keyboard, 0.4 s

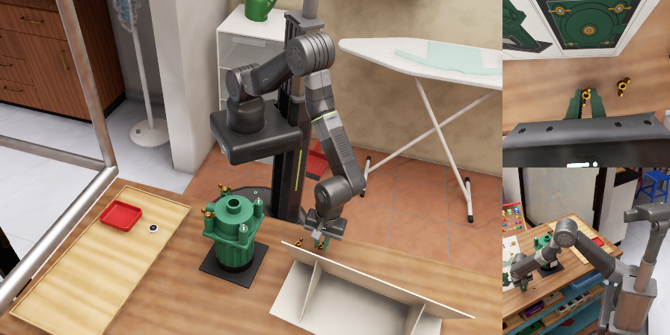R 226 1004 758, 0 100 0, -92 0 39, 14. Base. Camera 1037, 1 67 74, 100 -2 0

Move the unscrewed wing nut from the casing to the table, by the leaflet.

> f18 x14
